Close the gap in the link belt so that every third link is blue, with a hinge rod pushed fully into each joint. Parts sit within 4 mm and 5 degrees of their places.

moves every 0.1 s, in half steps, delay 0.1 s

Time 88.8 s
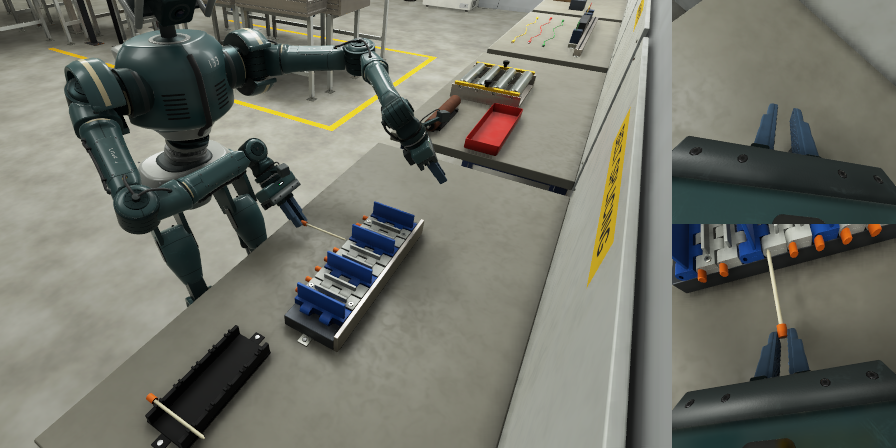C539 R481670456555575465447500415011e399632422 L573645476561579497496500400018e519590549

R504508497e505488495
R507502495e504490497
R513500492e504494499
R521500489e506494501
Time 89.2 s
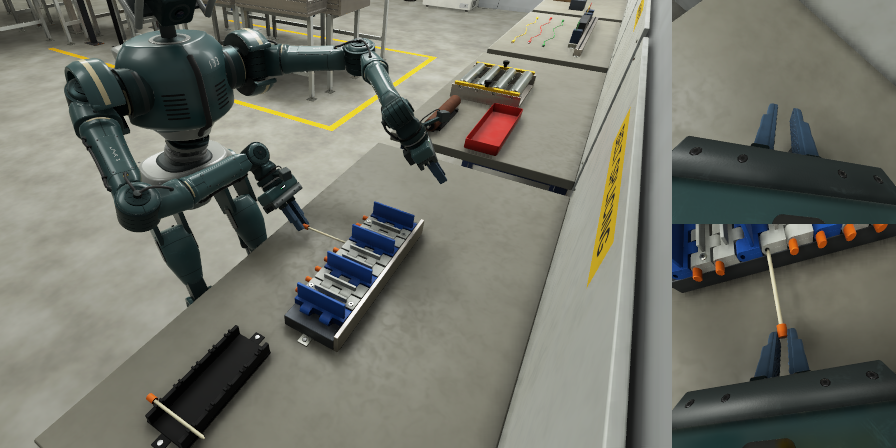C539 R482672455555575465447500415011e400630422 L573644476561579497496499400018e519590549

R528500484
R539498476
R550498468
R557498463
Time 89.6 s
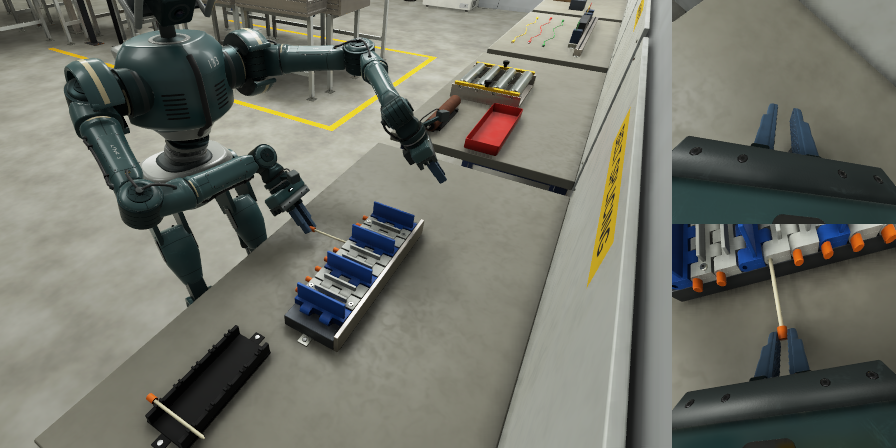C539 R488672452555576465447500415011e401628422 L573644476561579497496499400018e519590549

R557498463
R553498466
R550498468
R544498471
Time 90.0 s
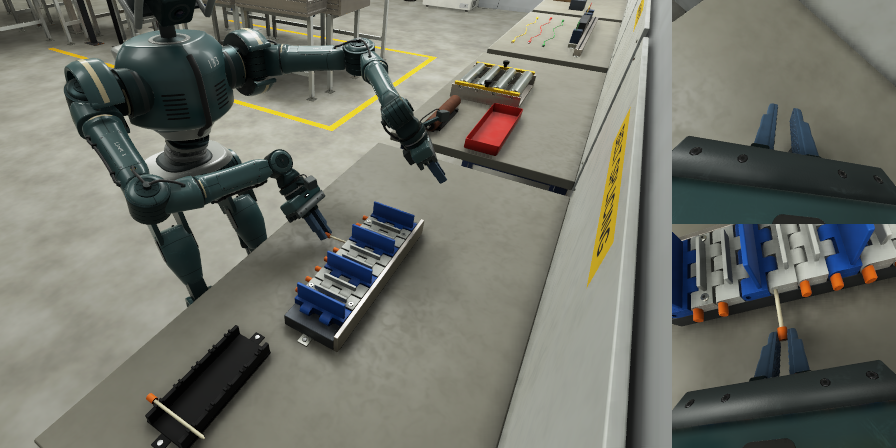C539 R498672445555576465447500415011e405627424 L573644476561579497496499400018e519590549

R538500474
R537500476
R535500476
R531500479
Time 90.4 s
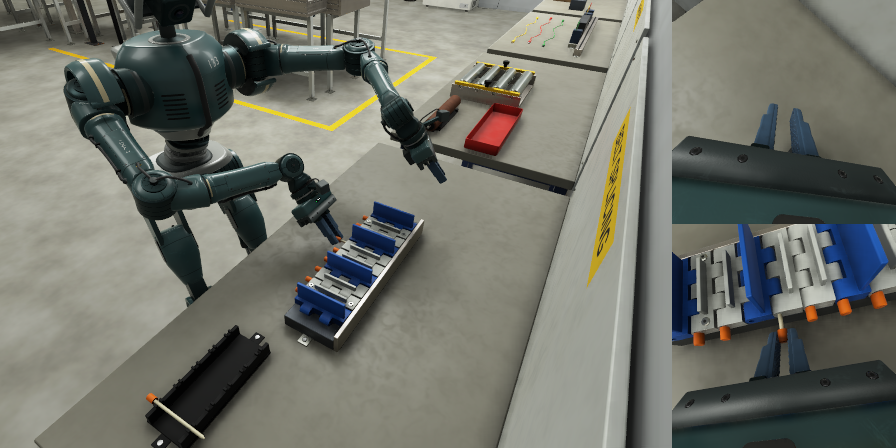C539 R506672440555576465446500416011e409625427 L573644476561579497496499400018e519590549

R528500482
R518502487
hold
hold
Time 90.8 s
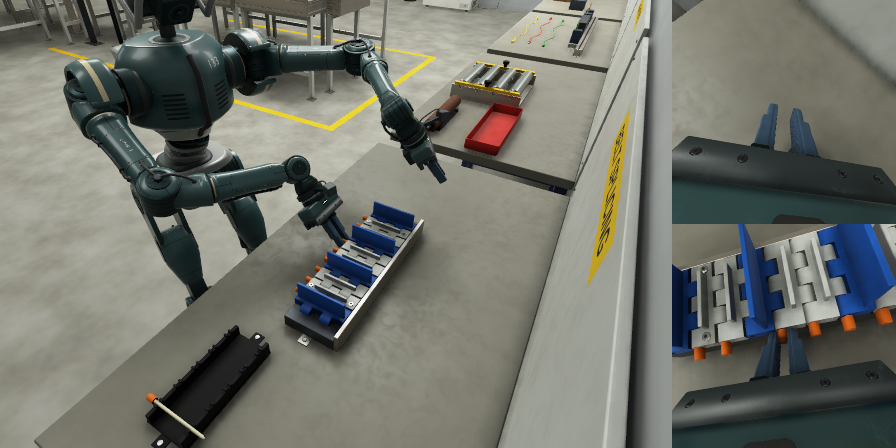C539 R508671439555576465446500416011e411625428 L573644476561579497496499400018e519590549

R503502495
R502502498500500498510
R500502498500500498509
hold
hold
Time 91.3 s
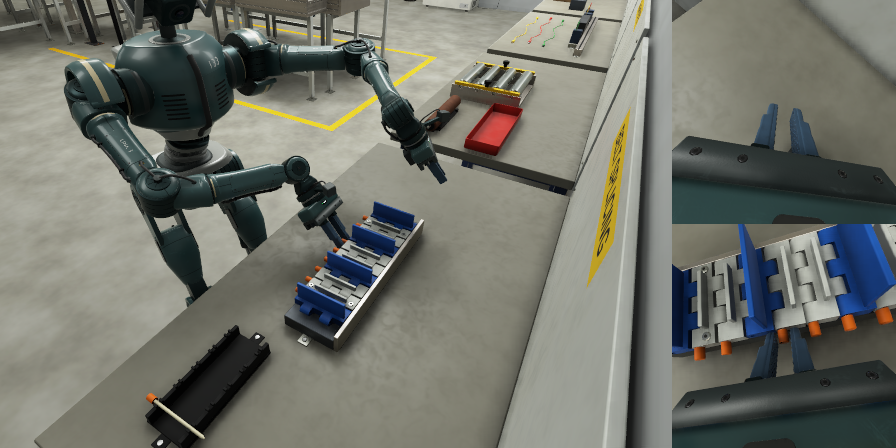C539 R508672439556575465446500416020e410625428 L573645476561579497496500400018e519590549

R500500500
R496490503
R487478506
R470458503
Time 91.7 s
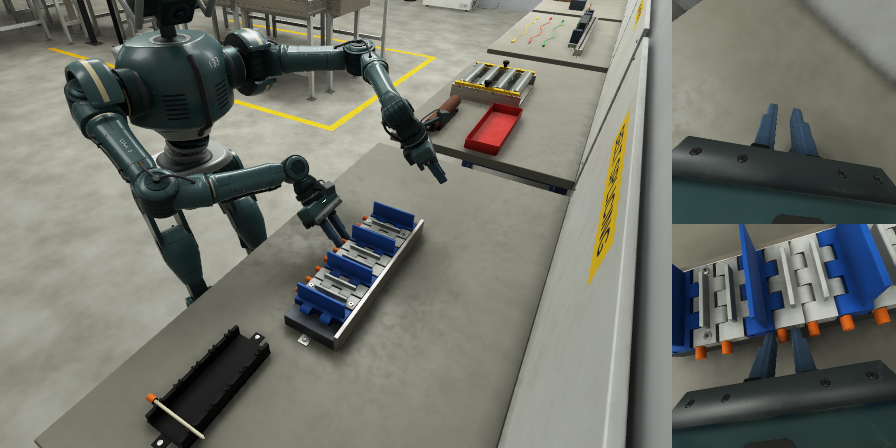C539 R507670439556575465446500416020e410625427 L573645476561579497496500400018e519590549

R454448493500500500507
R442462462
R433486433e431486444
R431498418e419486444
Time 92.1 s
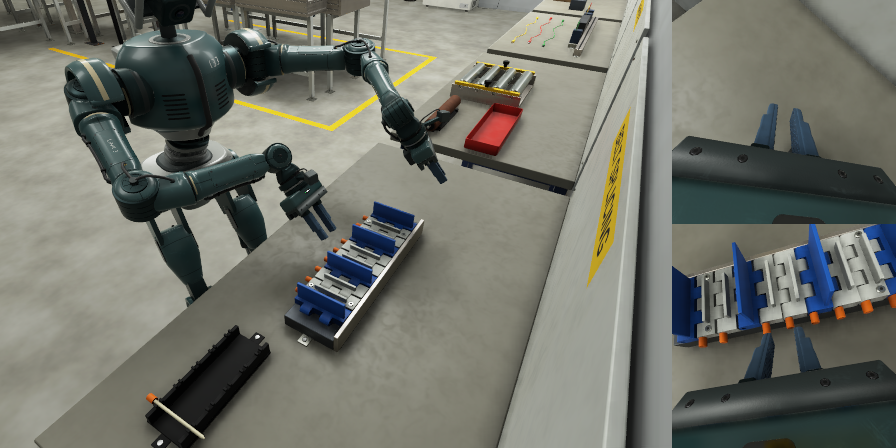C539 R497662434556575465446500416027e403622420 L573645476561579497496499400018e519590549

R432498415
R432500415
R432500415
R432500415
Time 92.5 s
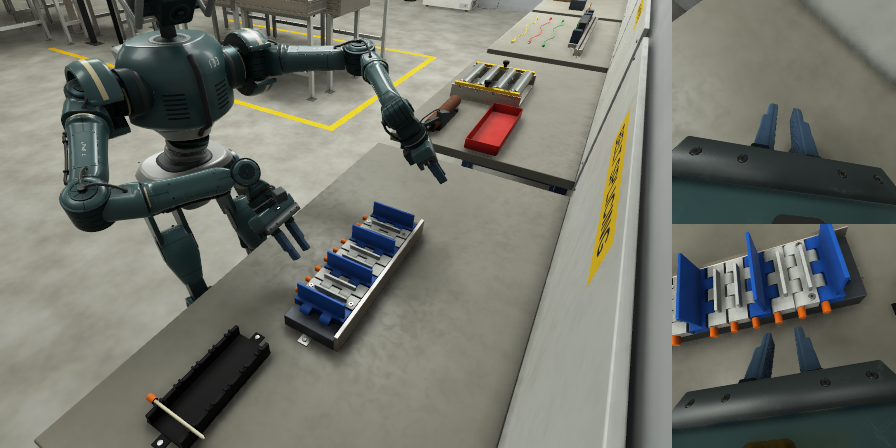C539 R481661416556575465446500416027e384619409 L573645476561579497496499400018e519590549

R435500417498498500500
R432502415e416478482
R432500415
R432500415500500502500
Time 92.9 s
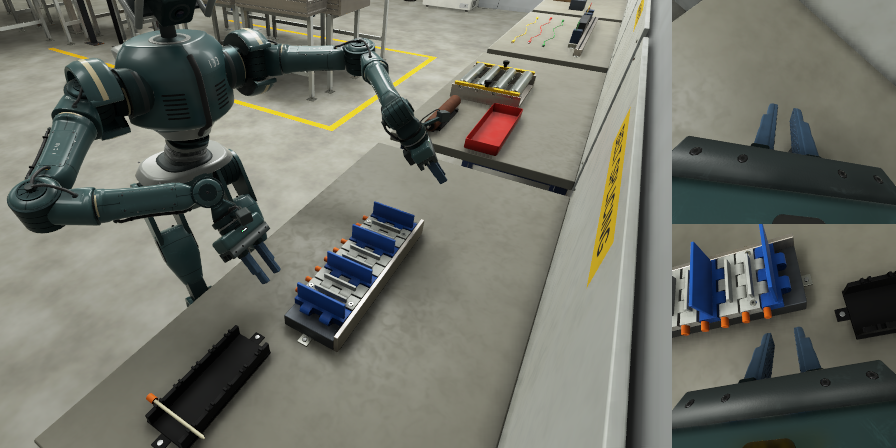C539 R466661398556575465447500415027e365616404 L573645476561579497496499400018e519590549

R433500417
R433500417
R433500417
R433500417e440480507
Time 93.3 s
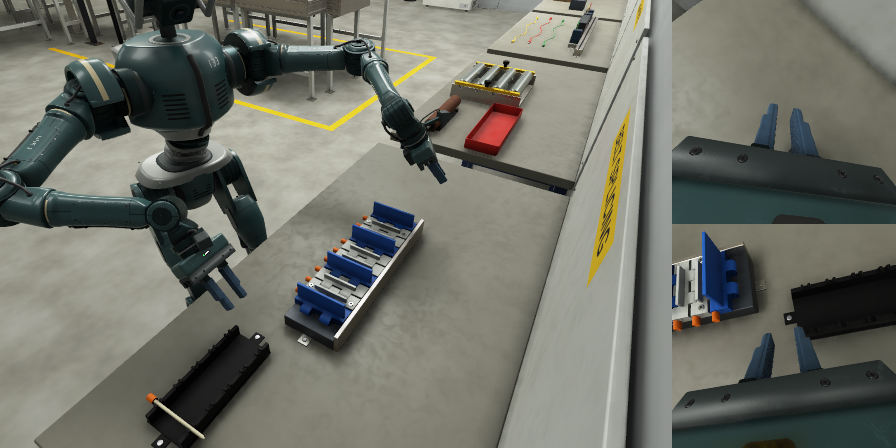C539 R451661381556575465447500415027e348612404 L573645476561579497496499400018e519590549

R433500417e447480508
R432500415e455482509
R432500415e465482507
R432500415500498500500e467488509
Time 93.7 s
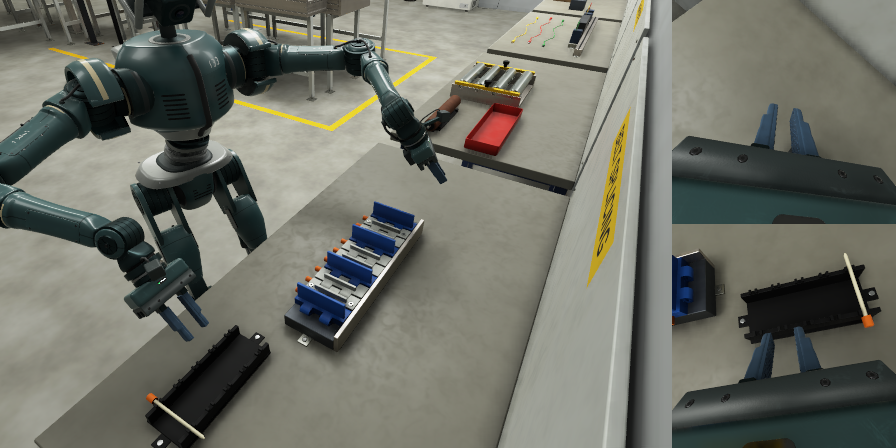C539 R435661363556575465447500415027e337608406 L573644476561579497496499400018e519590549

R435500419
R440504424
R449508433
R468514452
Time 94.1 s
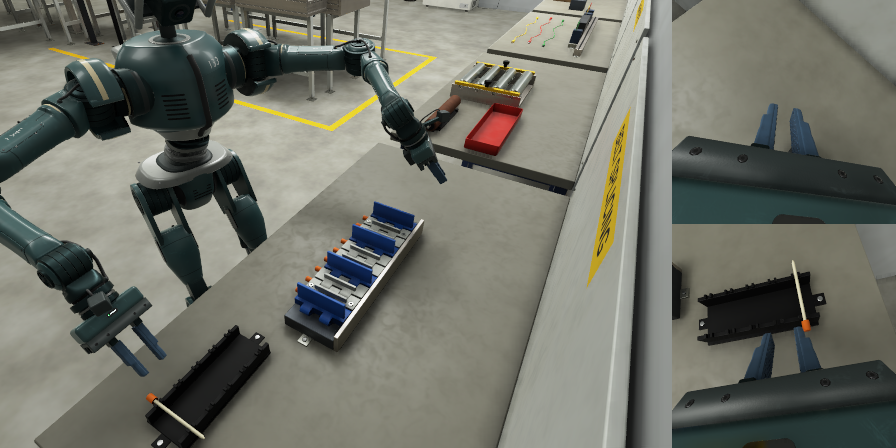C539 R421661346556575465447500415027e332607407 L573645476561579497496500400018e519590549

R488516474
R498510488
R499502496500500500500
R500500500
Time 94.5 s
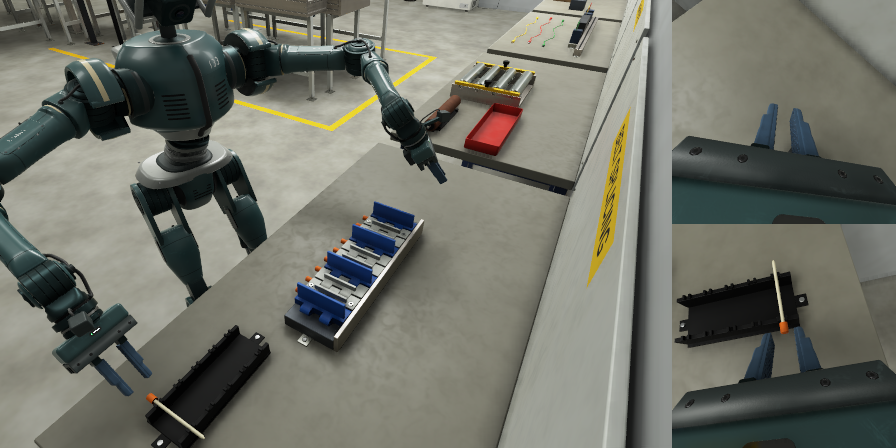C539 R418663340556575465447500415027e333608407 L573645476561579497496500400018e519590549

hold
R500502500
R504510499500502500500
R508520497
R511528494500502500500
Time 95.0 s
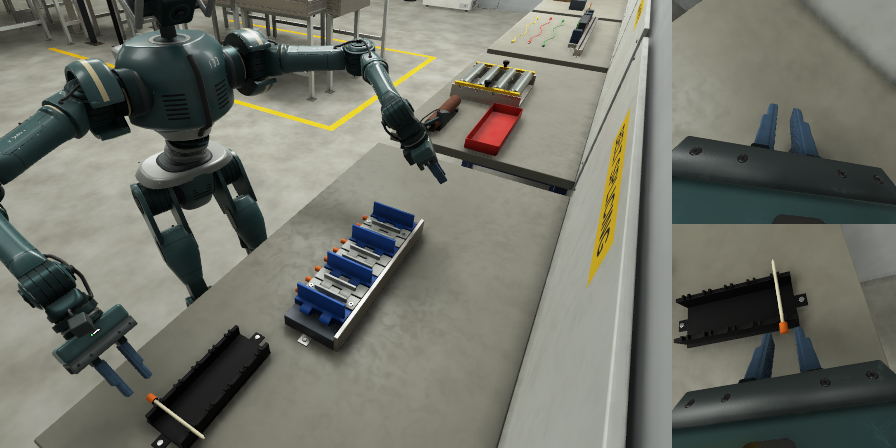C539 R418664340556575465447500415027e333609407 L573644476561579497496499400018e519590549

R511530494
R510528497
R507522495
hold
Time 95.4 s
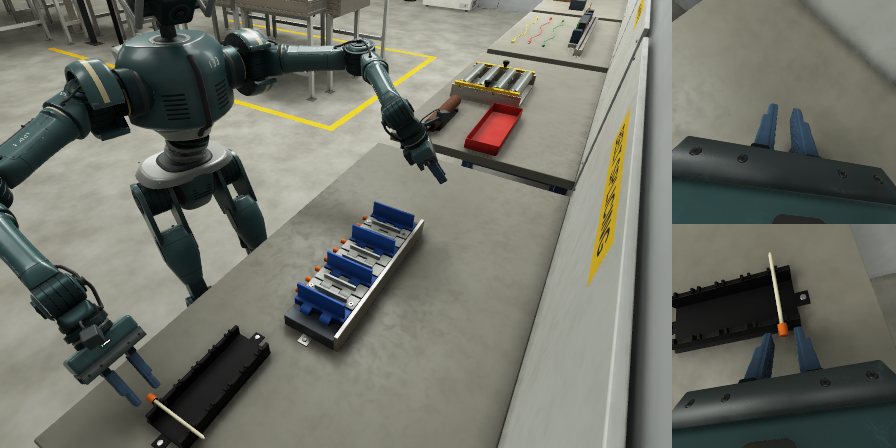C539 R421670339556575464446500416027e336611407 L573645476561579497496500400018e519590549

R502502500
R500500500
R500500500500500500473
hold
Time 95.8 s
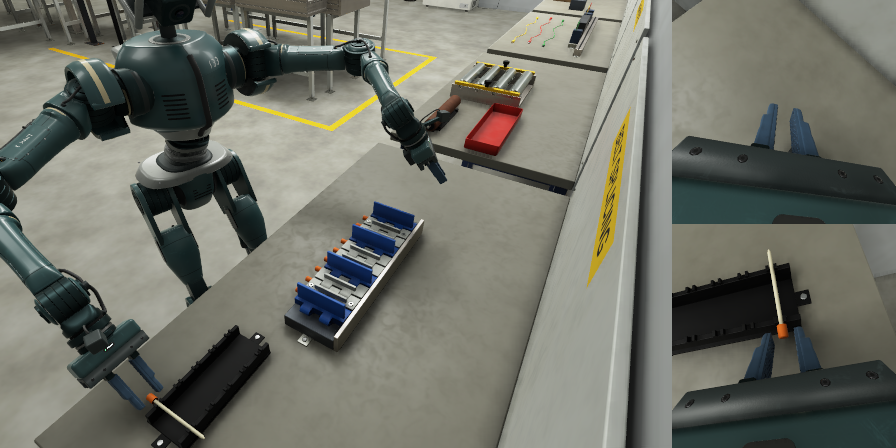C539 R421672338556575464446500416027e338612406 L573645476561579497496500400018e519590549

hold
hold
hold
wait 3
R500486500
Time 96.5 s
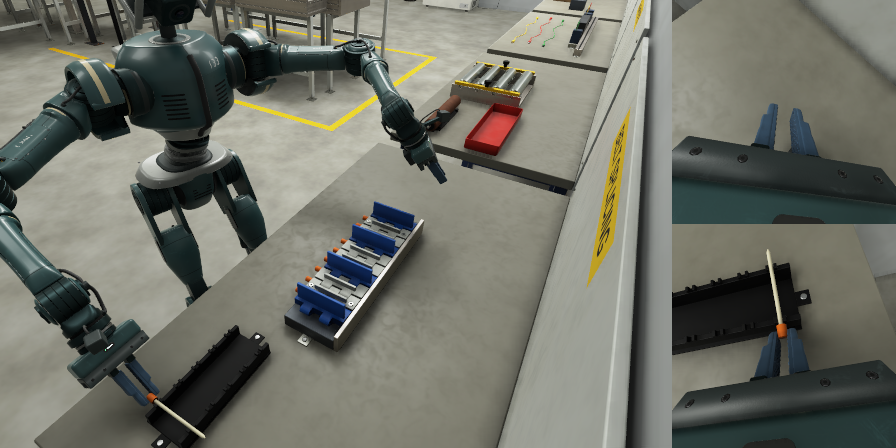C539 R421672338556575464446500416011e338612406 L573645476561579497496500400018e519590549

R501472504
R506462525
R516460550
R524474579
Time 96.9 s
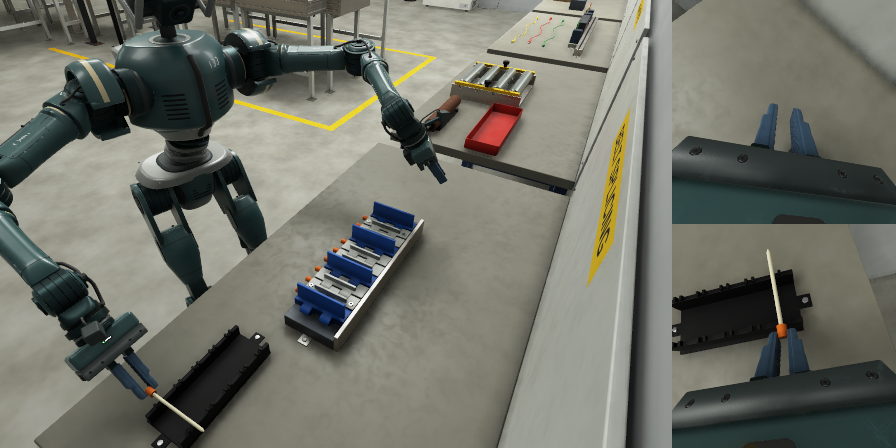C539 R422667341556575464446500416011e335610407 L573645476561579497496500400018e519590549

R529490597
R532500604500500500500
R533502608
R533500608e502502500
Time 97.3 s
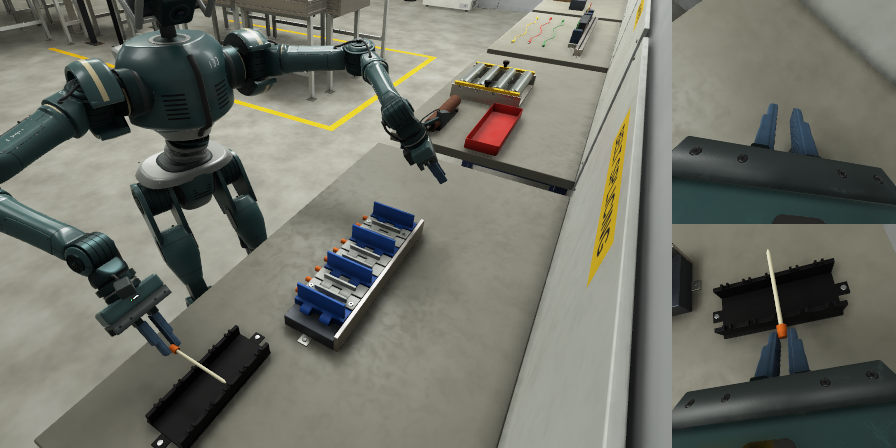C539 R428664360556575464446500416011e331608408 L573645476561579497496500400018e519590549

R532498606e510502497
R532498606e517510495
R532500606500500500500e527518494
R536500606e539524492
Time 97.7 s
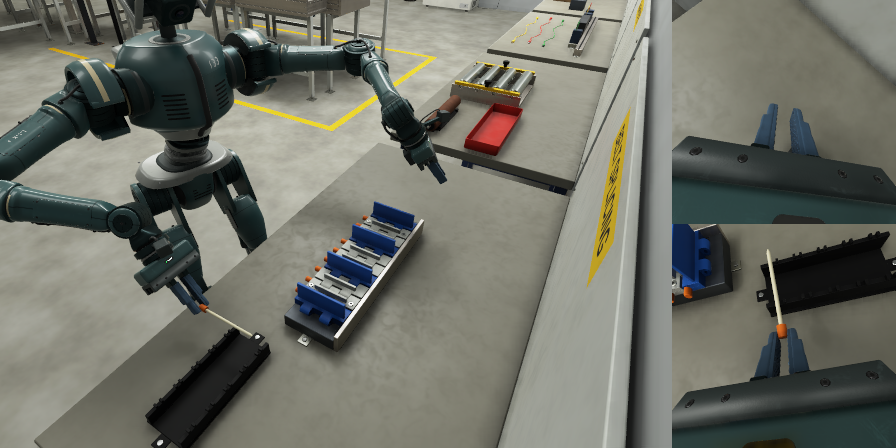C539 R436663384556575465447500415011e333609408 L573645476561579497496500400018e519590549

R540500603e551526490
R548500602e569528489
R553502597e582530492
R559500594e595534498
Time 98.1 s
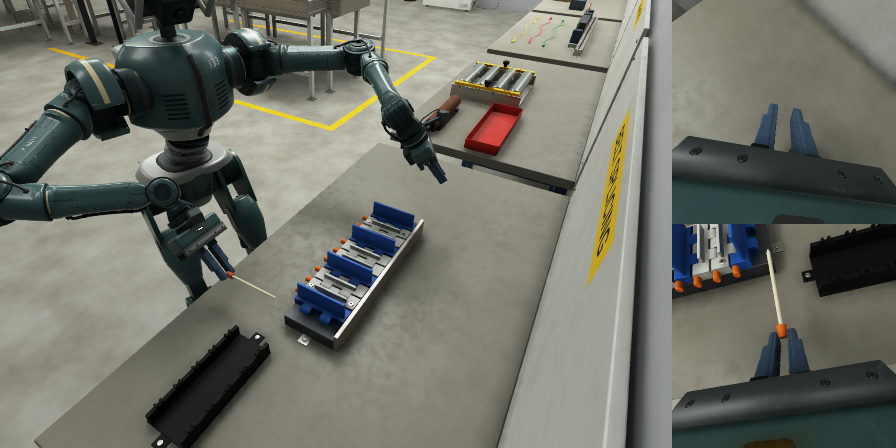C539 R445664406556575465447500415011e344615405 L573644476561579497496500400018e519590549

R561500594500500498500e600534505
R563500596e607532514
R563500596e611528521
R561500594
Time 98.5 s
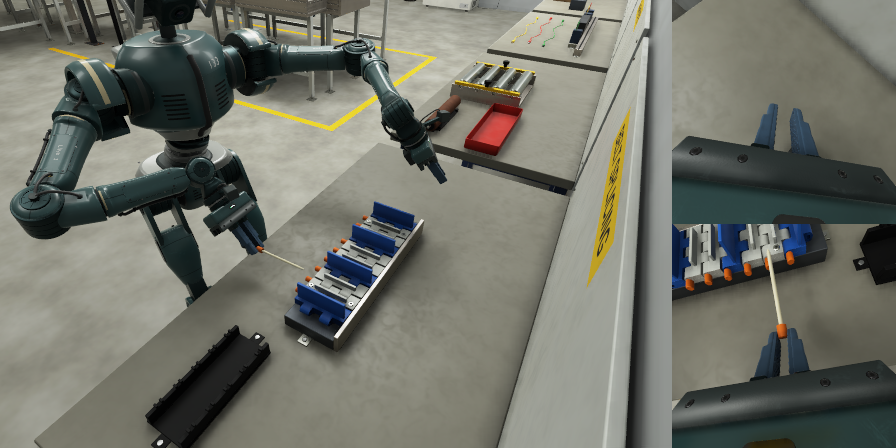C539 R459664427556575464447500415011e366622406 L573644476561579498496500400018e519590549

R561500592
R561500594
R561500594
R558502586502500500500e587504555
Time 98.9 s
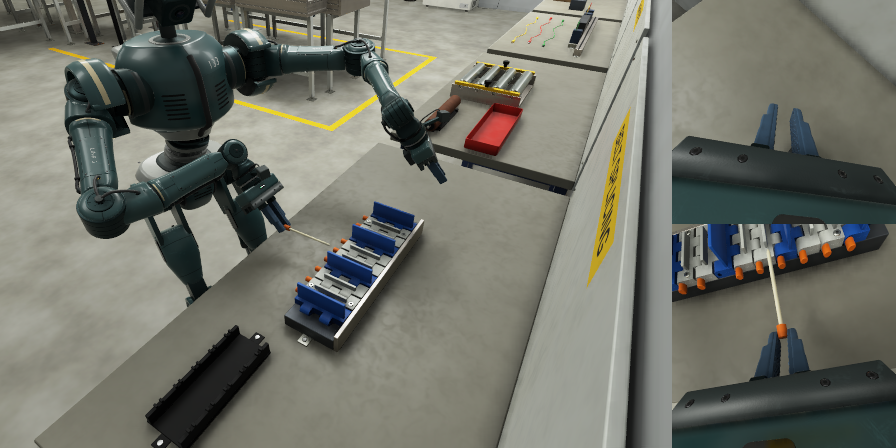C539 R473664447556575464447499415011e389628415 L573645476561579498496500400018e519590549

R552504577e580482548
R539506555e558478534
R525508531500498500500e536482521
R512506512e515488508
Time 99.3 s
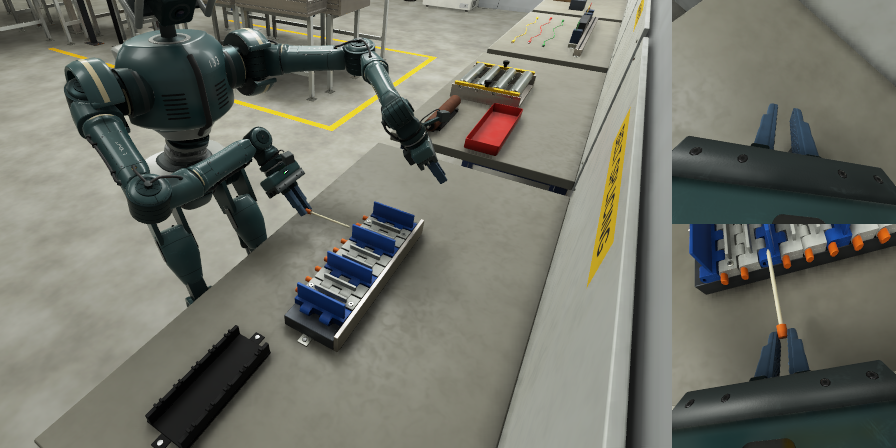C539 R484665462556575464446500416011e407626425 L573645476561579497496499400018e519590549

hold
hold
hold
R500510498
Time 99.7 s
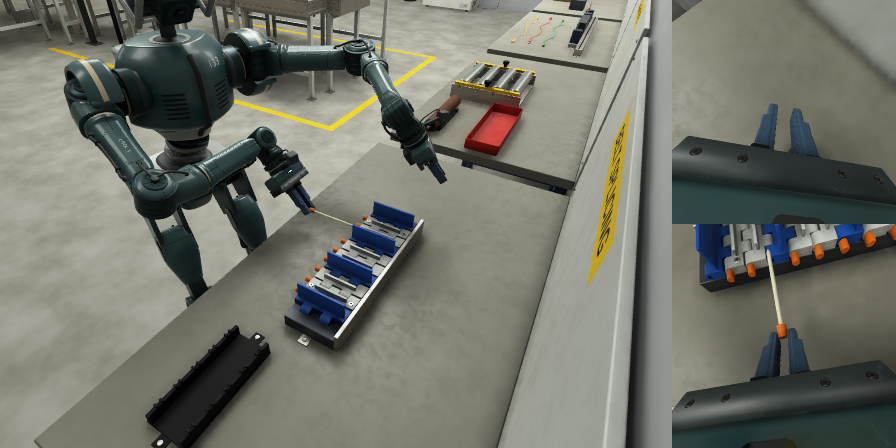C539 R486666464556575465447500415011e409624426 L573644476561579497496500400018e519590549

R502522498
R502528498500502500500
R502526498
R502518500
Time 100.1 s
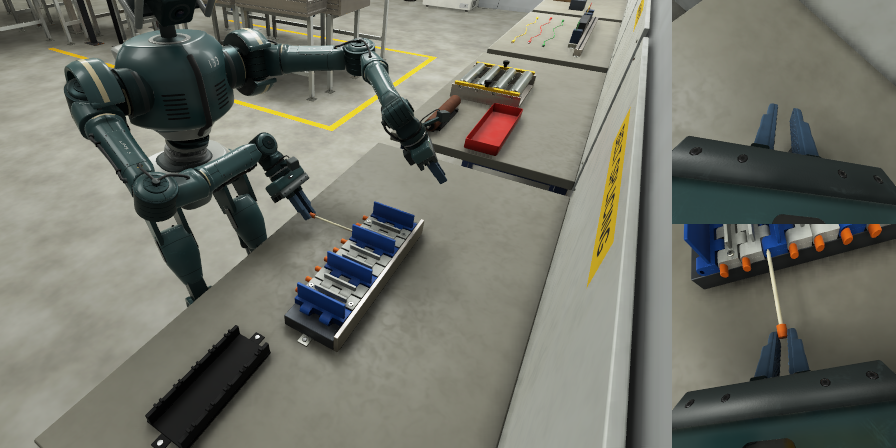C539 R486670464556575464446500416011e408626426 L573645476561579497496500400018e519590549

R504510497
R507502495
R513500492
R521500489
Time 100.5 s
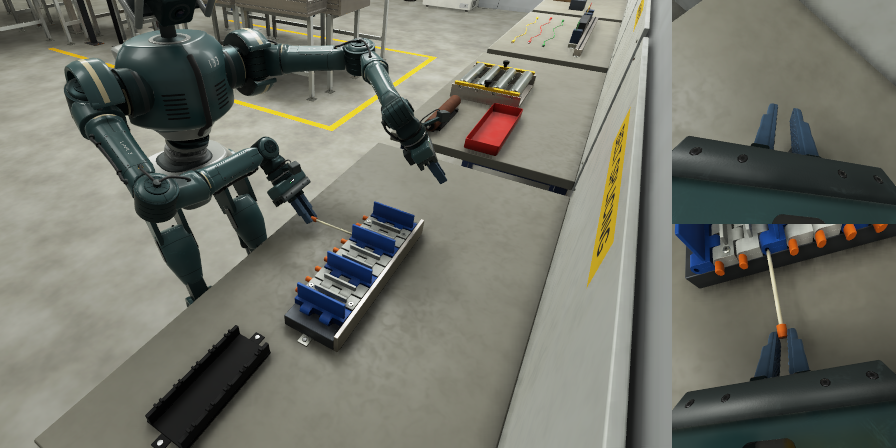C539 R487672463556575464446500416011e408627427 L573645476561579497496500400018e519590549

R528500484
R538498474
R549498466
R557498465
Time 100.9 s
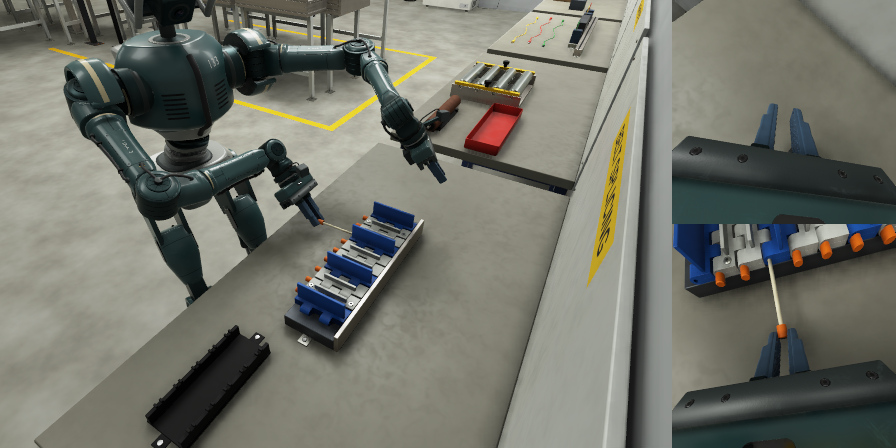C539 R493672459555576465447500415011e409626428 L573644476561579497496499400018e519590549

R557498465
R553498466
R548498468
R542500471
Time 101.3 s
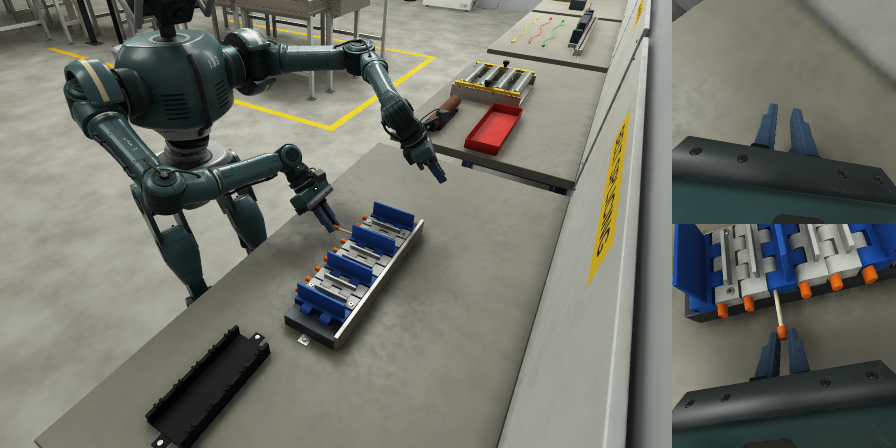C539 R503672453555576465446500416011e412625430 L573644476561579497496499400018e519590549

R538500474
R537500476
R535500476
R531500479
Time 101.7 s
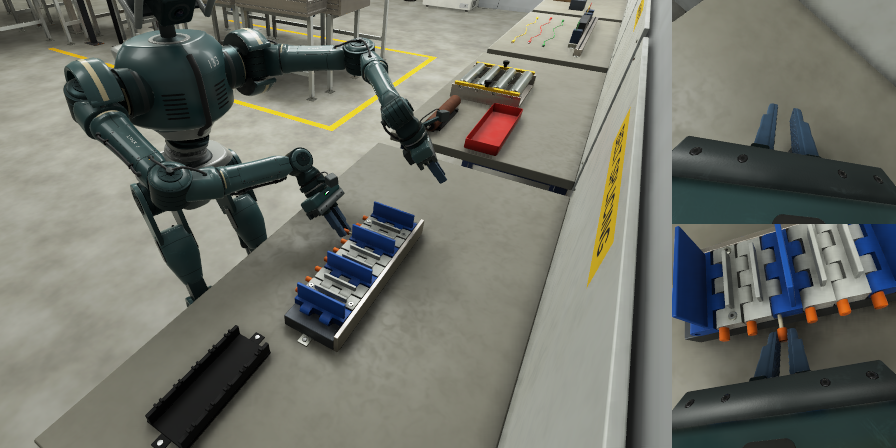C539 R510672449555575465446500416011e415623432 L573644476561579497496499400018e519590549

R528500482
R518500487
R511502490
hold
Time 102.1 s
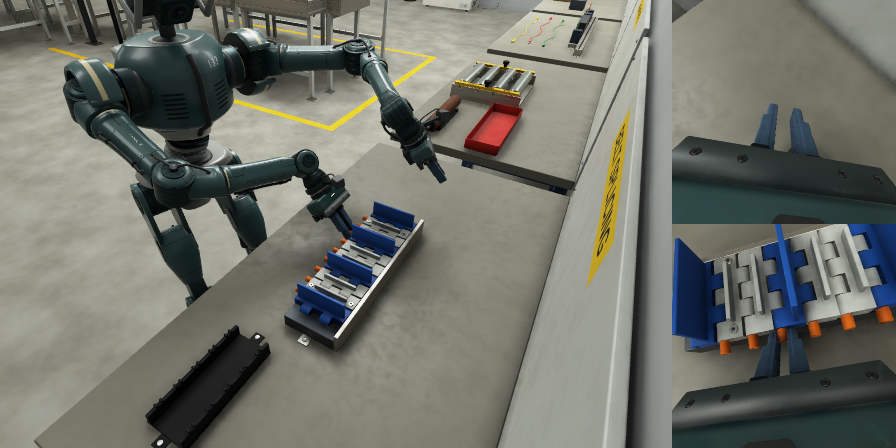C539 R513672447555575465447500415011e417623434 L572644476561579497496499400018e519590549

hold
R505502495
R500502498500500498510
R500502498500500500509
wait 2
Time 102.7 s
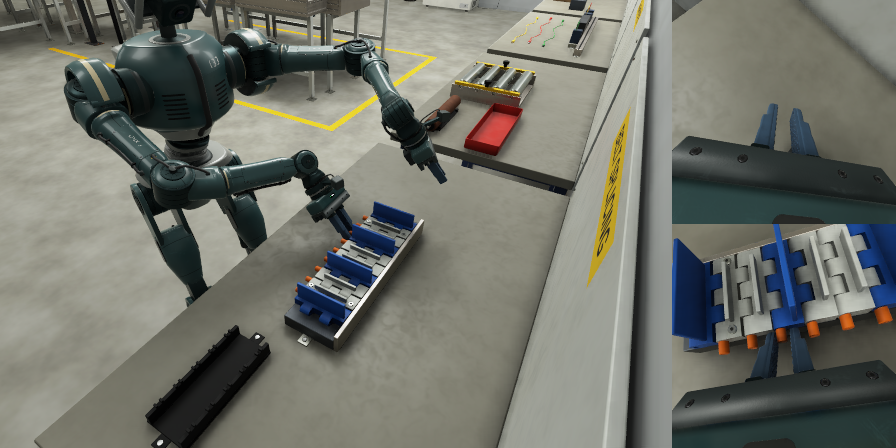C539 R513672446556575465447500416020e416623433 L573644476561579497496500400018e519590549

R500498502
R496490503
R489480506
R476460514
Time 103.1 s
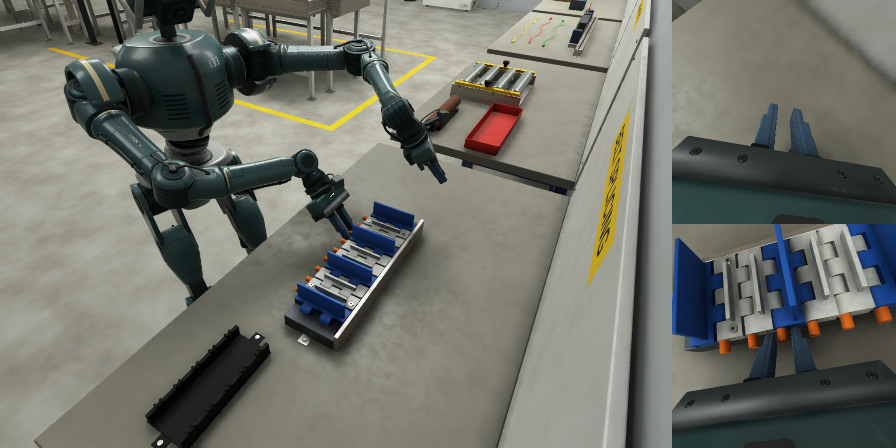C539 R513671447556575465447500415020e416623433 L573645476561579497496500400018e519590549

R465444520500500500530e492470475
R454434527e490468473
R446432533
R444436533
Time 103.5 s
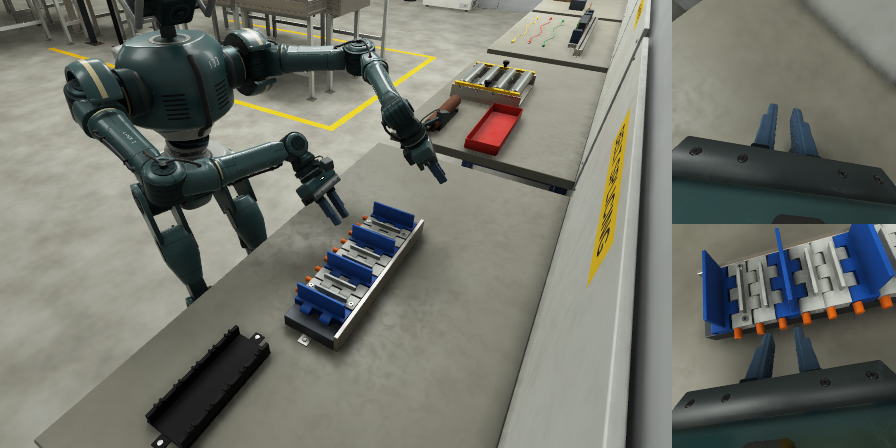C539 R505660451556575465447500415030e414618428 L573645476561579497496500400018e519590549

R450446528
R465464520
R479478511
R491490505
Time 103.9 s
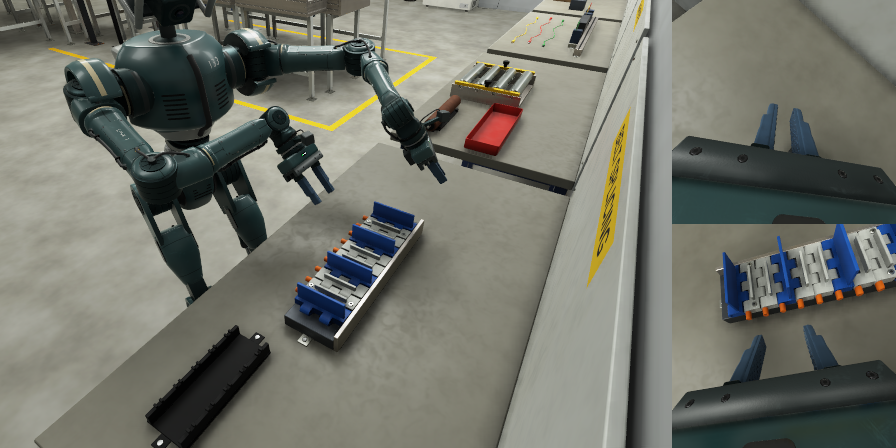C539 R495649458556575465447500415050e412614425 L573644476561579497496499400018e519590549

hold
hold
R500500500
hold
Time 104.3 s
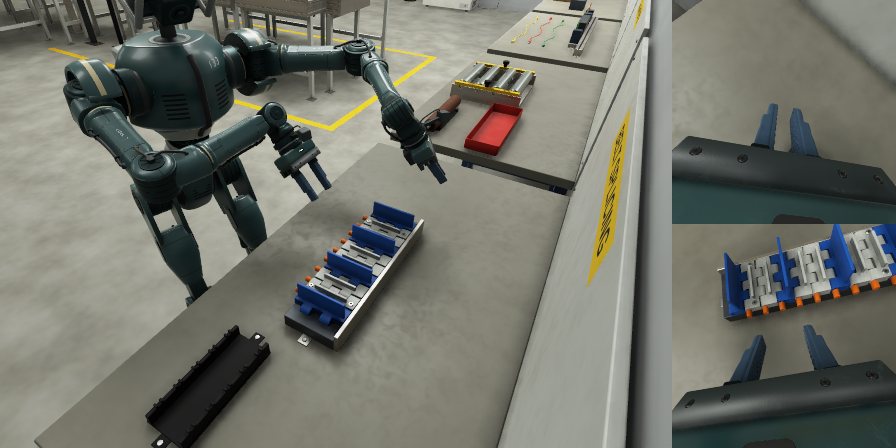C539 R494647458556575465446500416050e412613425 L573645476561579497496500400018e519590549

hold
hold
hold
hold
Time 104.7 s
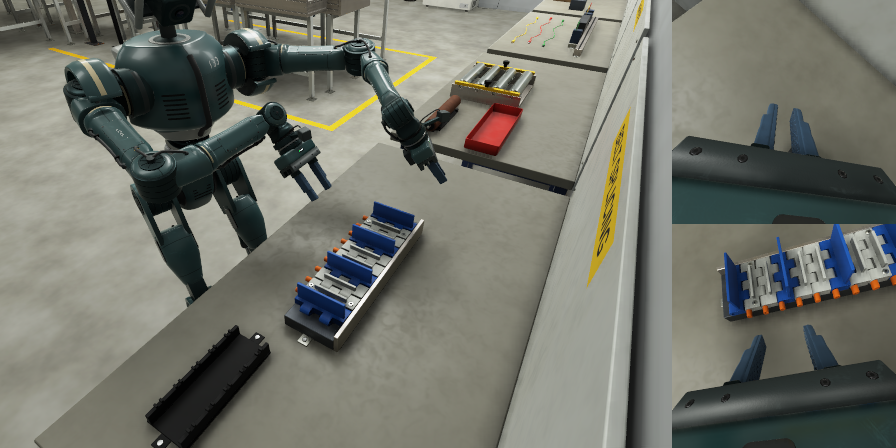C539 R494647458556575465447500415050e412613425 L573645476561579497496500400018e519590549

hold
hold
hold
hold
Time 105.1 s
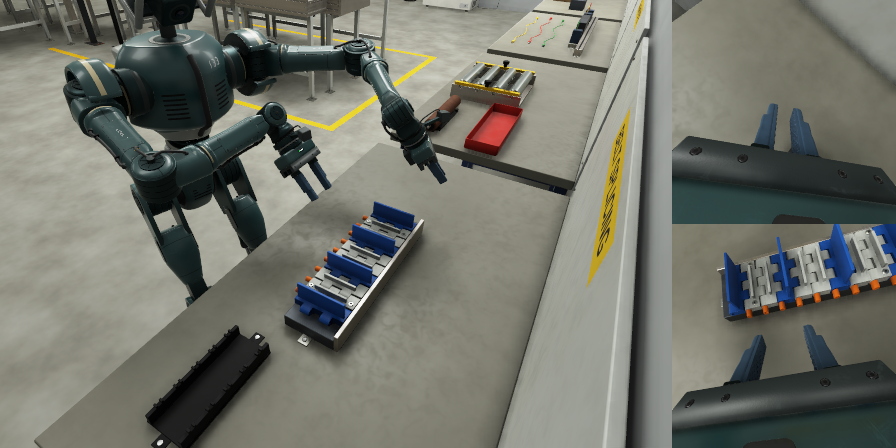C539 R494647458556575465447500415050e412613425 L573645476561579497496500400018e519590549

done
